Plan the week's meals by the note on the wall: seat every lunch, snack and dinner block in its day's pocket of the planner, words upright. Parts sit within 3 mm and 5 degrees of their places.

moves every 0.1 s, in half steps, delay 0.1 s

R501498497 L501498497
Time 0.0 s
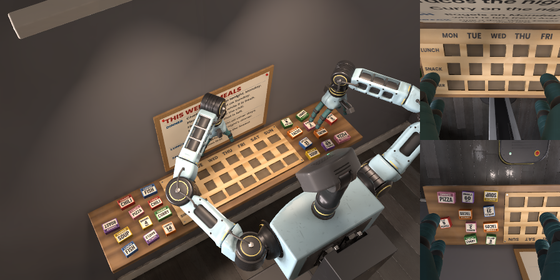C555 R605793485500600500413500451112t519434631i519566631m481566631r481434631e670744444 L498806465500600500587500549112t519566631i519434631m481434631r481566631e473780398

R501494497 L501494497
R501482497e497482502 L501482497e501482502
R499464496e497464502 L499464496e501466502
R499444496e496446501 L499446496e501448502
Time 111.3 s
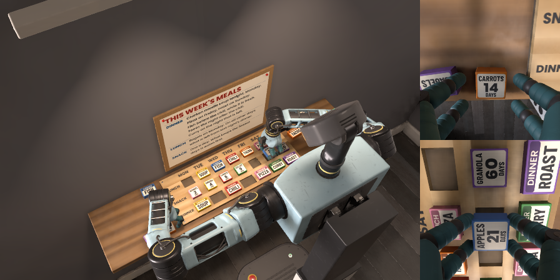C555 R555851484500600500549500413036t519475630i519527631m481527631r481474631e632805487 L453853402501600500589499546052t519533630i519465631m481466631r481534631e468760337

Lt500494500i500509499m500509499r500491499
Lt500501501i500499501m500499501r500501501
R502504499 L504502499
R503516501500498500500 L506510501
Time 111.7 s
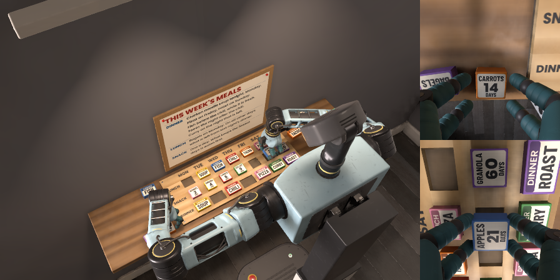C555 R555851484500600500549500413036t519475630i519527631m481527631r481474631e632805487 L453853402501600500589499546046t519531631i519469631m481469631r481531631e468760337

R503524501 L506518501m500498500r500502500
R502526499498498501500 L506522501499500503500
R502524499 L503522501
R502520499 L504522499
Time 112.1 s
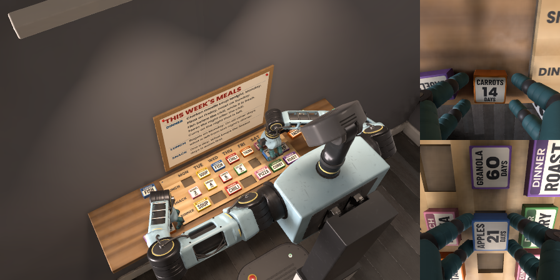C555 R555855484500600499550499413036t519475630i519527631m481527631r481474631e632806486 L453856403500600500589500546049t519532631i519468631m481468631r481532631e468762339

R503514501 L503518498500500500500
hold
hold
hold
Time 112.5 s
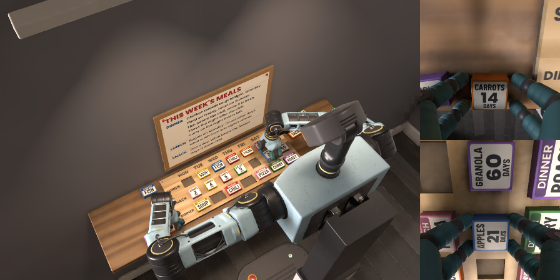C555 R555857485500600499550499413036t519475630i519527631m481527631r481474631e632806486 L453859402500600500589500546049t519532631i519467631m481468631r481533631e467762340

hold
hold
hold
L504496502
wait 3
Rt500511498i500480494m500480494r500518495 Lt500495500i500505500m500505500r500495500
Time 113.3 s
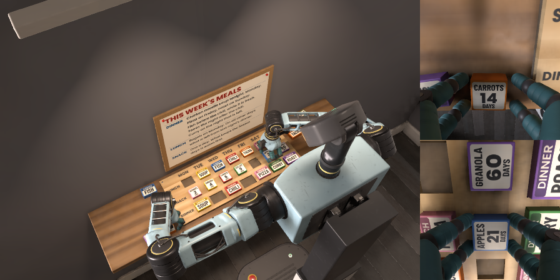C555 R555857485500600499550499413036t519475630i519527631m481527631r481474631e632806486 L453859403500600500589500546049t519532631i519467631m481468631r481533631e467763340

Rt500504500i500493499m500493499r500506499
Rt500499500i500501500m500501500r500499500 Lt500495500i500506500m500505500r500495500
Rt500497500i500503500m500503500r500497500 Lt500495500i500506500m500505500r500495500
Rt500497500i500503500m500503500r500497500 Lt500499500i500501500m500505500r500495500
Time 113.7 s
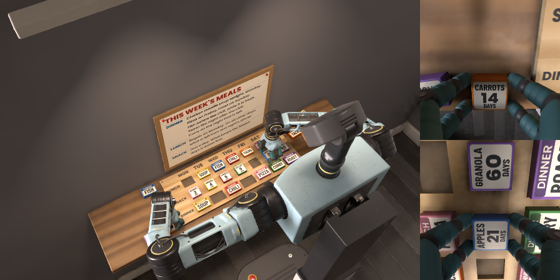C555 R555857485500600499550500413041t519473631i519529631m481529631r481472631e632806486 L453859403500600500589500546039t519527631i519472632m481472631r481528631e467763340

Rt500498500 Lt500496499i500506498m500506499r500494499
Rt500498500 Lt500490497i500516495m500515496r500485496
Ri500499500 Lt500484495i500525491m500524492r500477492
R502496499i500499500 L502496499t500484495i500526491m500526491r500475491
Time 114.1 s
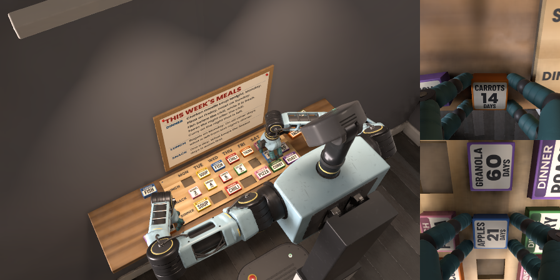C555 R555857485500600499550499413044t519471631i519531631m481530631r481471631e632806486 L453859403500600500589500546036t519526631i519473631m481473631r481526631e467763340

R502480499 L503480498m500525491
R504462499t500499500r500499500 L506460501
R510448508500506500500i500501500 L517440511
R519448518500514500500t500499500r500499500 L537432526
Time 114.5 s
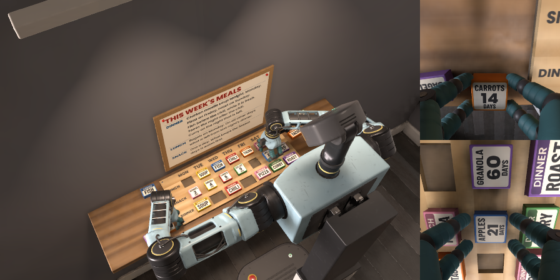C555 R555852485499600499550500413044t519470631i519530631m481530631r481470631e632805487 L454854403500600500589500546036t519526631i519473631m481474631r481526631e468761338

R535456539500528500500r500499500 L566438552
R548468557502542499500 L593454575
R558480569502550499500 L611474592
R563490576503554501500 L621486599500498500500
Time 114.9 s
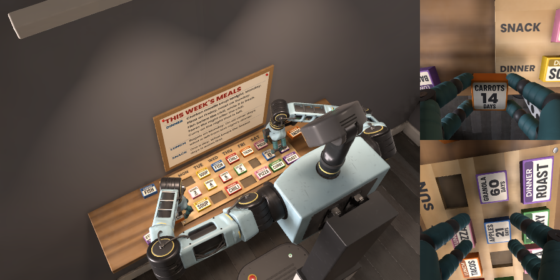C555 R562846493500600500531500405045t519469631i519531631m481530631r481470631e638802488 L467845414500600500589500546036t519526631i519473631m481474631r481526631e466764342

R564496578501556502500 L624494603e466576604
R565498577501558502500 L626496603e473578621
R565498577501558502500 L628498602e483576636
R565500577503558501500 L628498602500498500500
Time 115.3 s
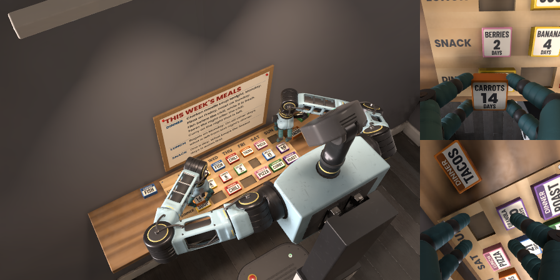C555 R572845506499600500499500400045t519469631i519531631m481530631r481469631e647800488 L487845431500600499588501547036t519526631i519473631m481474631r481526631e461777361

R565500577503556501500 L626498603
R564500578503556501500 L626498603
R563500576501556502500 L626498603
R564500575501558502500 L628498602
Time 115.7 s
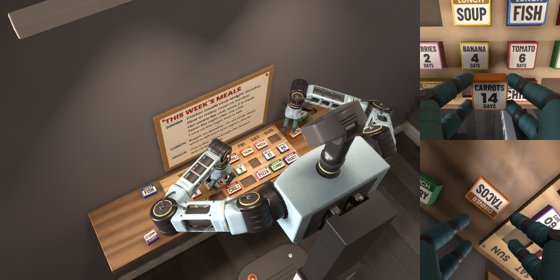C555 R583846519498600502466501406045t519469631i519531631m481530631r481469631e653797487 L508845449500600499588501548036t519526631i519473631m481474631r481526631e464788387

R564498575501558502500 L627500601
R564502575501556502500 L626502599502498499500
R559510571501554502500 L620508593
R555520564503550501500 L608516587
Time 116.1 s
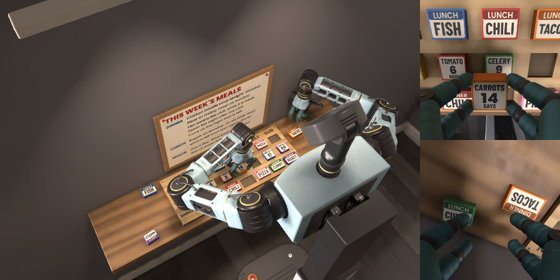C555 R593846532498600502438500422045t519469631i519531631m481530631r481469631e657795486 L528845466499600498587501549036t519526631i519473631m481474631r481526631e477793410

R542530549503538501500 L583526567
R529536533502526499500 L557530546
R514528514502514499500 L530524523504500499500
hold
